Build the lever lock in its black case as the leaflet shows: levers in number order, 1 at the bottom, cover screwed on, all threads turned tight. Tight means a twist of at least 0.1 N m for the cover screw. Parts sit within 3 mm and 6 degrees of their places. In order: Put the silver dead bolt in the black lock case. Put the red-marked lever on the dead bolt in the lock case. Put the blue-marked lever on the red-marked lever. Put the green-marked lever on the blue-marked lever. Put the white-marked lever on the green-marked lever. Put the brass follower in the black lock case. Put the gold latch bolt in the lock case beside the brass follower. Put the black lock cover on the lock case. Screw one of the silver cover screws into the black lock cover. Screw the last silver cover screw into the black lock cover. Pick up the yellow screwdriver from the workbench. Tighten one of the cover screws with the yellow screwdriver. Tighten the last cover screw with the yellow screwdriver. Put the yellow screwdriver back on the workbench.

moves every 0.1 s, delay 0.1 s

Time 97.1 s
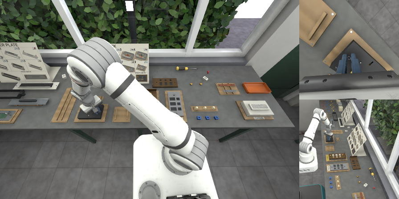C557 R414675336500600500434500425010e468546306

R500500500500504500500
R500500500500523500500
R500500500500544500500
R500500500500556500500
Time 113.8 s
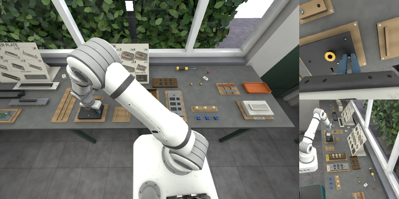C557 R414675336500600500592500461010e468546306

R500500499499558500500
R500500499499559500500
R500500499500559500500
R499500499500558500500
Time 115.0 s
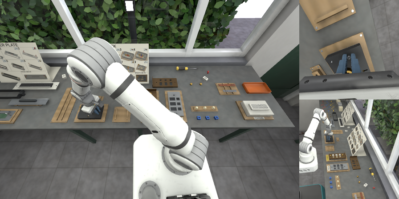C557 R414675336500600500471500404015e468546306

hold
R501500500500496500500
R501500500500478500500
R500500500500459500500
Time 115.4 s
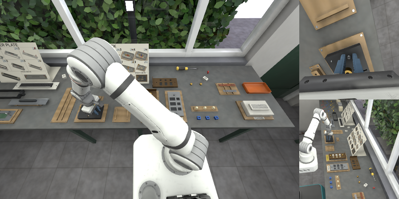C557 R414675336500600500476500403018e468546306

R500500500500449500500
R500500500500447500500
R501500500500447500500
R500500500501447500500
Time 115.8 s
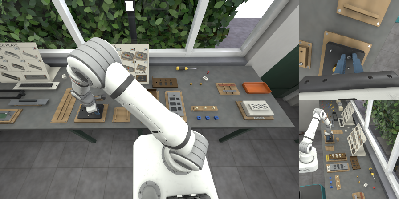C557 R414675336500600500546500411018e468546306

R500500500501447500500
R500500500500447500500
R500500500500447500500
R500500500500446500500
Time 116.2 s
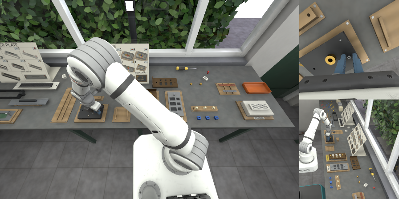C557 R414675336500600500594500467018e468546306

R500500500501446500500
R500500500501447500500
R500500500500447500500
R500500500500450500482
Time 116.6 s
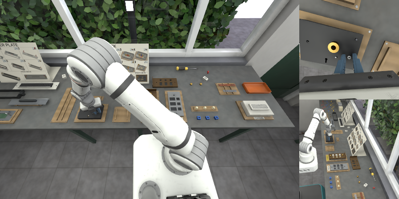C557 R414675336500600500591500542018e468546306

R500500500500468500500
R500500500500487500500
hold
hold
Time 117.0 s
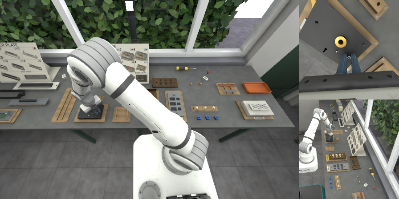C557 R414675336500600499568500573010e468546306

hold
R500500500500504500500
R500500500500522500500
R500500500500541500500
R500500500500551500500
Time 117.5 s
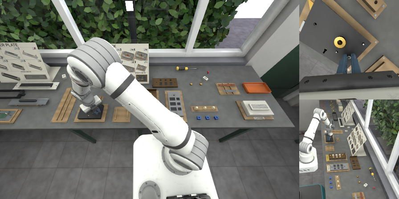C557 R414675336500600500577500564010e468546306

R500500500500553500500
R500500500500553500500
R500500500500553500500
R500500500500553501500
